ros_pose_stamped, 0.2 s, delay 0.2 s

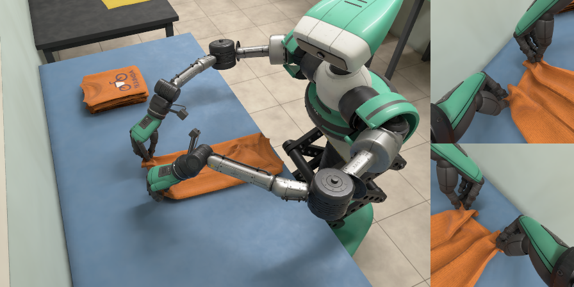R 710 -80 860, 5 11 -99, 93 35 9, 0, tips 17 41 125, 21 53 126, 4 49 124, -13 47 122, -28 49 109. L 703 61 857, 6 -11 -99, -93 36 -10, 0, tips 16 -36 125, 22 -52 126, 2 -50 125, -13 -47 122, -28 -49 109. Base. Camera 772 727 1753, -23 -64 -73, -94 35 0
right_pose: {position: {x: 0.7101, y: -0.0800, z: 0.8605}, orientation: {x: -0.567, y: -0.822, z: -0.061, w: 0.010}}
right_gripper: {position: 0.0000}
right_thumb: {thumb_x: 0.0167, thumb_y: 0.0410, thumb_z: 0.1248}
right_index: {index_x: 0.0213, index_y: 0.0528, index_z: 0.1264}
right_middle: {middle_x: 0.0040, middle_y: 0.0489, middle_z: 0.1243}
right_ring: {ring_x: -0.0126, ring_y: 0.0473, ring_z: 0.1217}
right_little: {little_x: -0.0275, little_y: 0.0490, little_z: 0.1095}
left_pose: {position: {x: 0.7029, y: 0.0609, z: 0.8568}, orientation: {x: 0.560, y: -0.826, z: 0.065, w: 0.007}}
left_gripper: {position: 0.0003}
left_thumb: {thumb_x: 0.0158, thumb_y: -0.0357, thumb_z: 0.1249}
left_index: {index_x: 0.0220, index_y: -0.0523, index_z: 0.1263}
left_middle: {middle_x: 0.0016, middle_y: -0.0497, middle_z: 0.1250}
left_ring: {ring_x: -0.0129, ring_y: -0.0466, ring_z: 0.1217}
left_little: {little_x: -0.0279, little_y: -0.0488, little_z: 0.1095}
base: {forward: 0.0000, left: 0.0000, turn_left: 0.000}

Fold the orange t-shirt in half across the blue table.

right_pose: {position: {x: 0.7101, y: -0.0799, z: 0.8607}, orientation: {x: -0.567, y: -0.822, z: -0.061, w: 0.010}}
right_thumb: {thumb_x: 0.0215, thumb_y: 0.0838, thumb_z: 0.0980}
right_index: {index_x: 0.0184, index_y: 0.0254, index_z: 0.1128}
right_middle: {middle_x: 0.0049, middle_y: 0.0390, middle_z: 0.1188}
right_ring: {ring_x: -0.0126, ring_y: 0.0475, ring_z: 0.1217}
right_little: {little_x: -0.0275, little_y: 0.0489, little_z: 0.1095}
left_pose: {position: {x: 0.6994, y: 0.0622, z: 0.8628}, orientation: {x: 0.564, y: -0.823, z: 0.065, w: 0.006}}
left_gripper: {position: 0.0000}
left_thumb: {thumb_x: 0.0211, thumb_y: -0.0798, thumb_z: 0.0992}
left_index: {index_x: 0.0177, index_y: -0.0250, index_z: 0.1118}
left_middle: {middle_x: 0.0047, middle_y: -0.0387, middle_z: 0.1187}
left_ring: {ring_x: -0.0129, ring_y: -0.0465, ring_z: 0.1217}
left_little: {little_x: -0.0278, little_y: -0.0488, little_z: 0.1095}
